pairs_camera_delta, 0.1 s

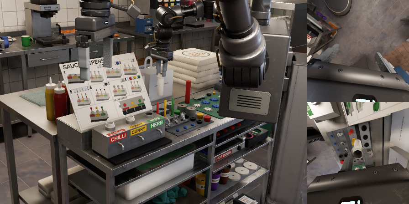R 40 -145 1842, -4 93 35, -69 -28 67, 30. L -130 -78 850, -3 94 34, -30 32 -90, 110. Base. Camera 746, 3 -94 -34

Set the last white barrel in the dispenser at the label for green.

R: position x=-12 y=+24 z=-75 rotation rx=-0.3 ry=+0.0 rz=-0.1 grip=-6 | L: position x=+0 y=+0 z=+0 rotation rx=+0.0 ry=+0.0 rz=+0.0 | base forward=+0 left=+0 turn_left=+0.0
